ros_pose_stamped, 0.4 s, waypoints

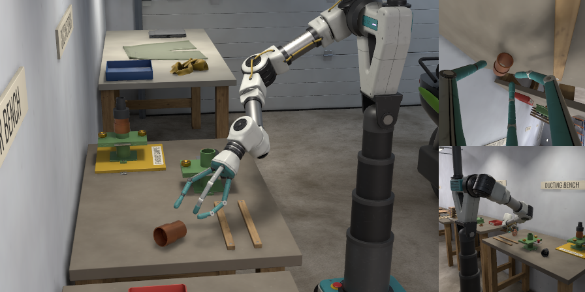R 656 272 896, 61 51 -61, -64 76 0, 56, tips 0 -72 199, 14 8 199, -14 8 200. Camera 921 1996 1707, -18 -93 -33, -98 19 0
pose: {position: {x: 0.6559, y: 0.2722, z: 0.8962}, orientation: {x: -0.308, y: 0.843, z: 0.150, w: 0.414}}
gripper: {position: 0.0559}
thumb: {thumb_x: 0.0000, thumb_y: -0.0716, thumb_z: 0.1993}
index: {index_x: 0.0135, index_y: 0.0076, index_z: 0.1993}
middle: {middle_x: -0.0138, middle_y: 0.0080, middle_z: 0.1995}

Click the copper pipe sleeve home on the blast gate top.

pose: {position: {x: 0.7040, y: 0.3014, z: 0.8503}, orientation: {x: -0.306, y: 0.842, z: 0.153, w: 0.416}}
gripper: {position: 0.0558}
index: {index_x: 0.0133, index_y: 0.0080, index_z: 0.1991}
middle: {middle_x: -0.0134, middle_y: 0.0079, middle_z: 0.1994}
